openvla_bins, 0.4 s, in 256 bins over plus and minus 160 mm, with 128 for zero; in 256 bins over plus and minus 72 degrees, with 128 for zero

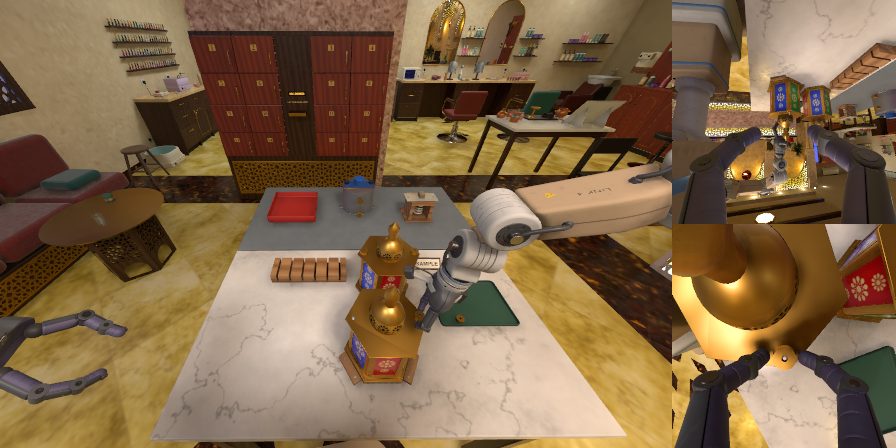R 203 220 537, -15 74 66, 42 -55 72, 29, tips 0 -23 146, 0 23 147. L -367 203 355, 79 31 53, -26 -61 75, 49, tips 0 33 146, 0 -32 147. Base. Camera 701, 0 -78 -63

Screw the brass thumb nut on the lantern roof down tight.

129 128 129 128 128 129 39 128 131 128 128 124 128 128 128 128 128 128 128 100 128 128 128 128 128 128 128 128 128
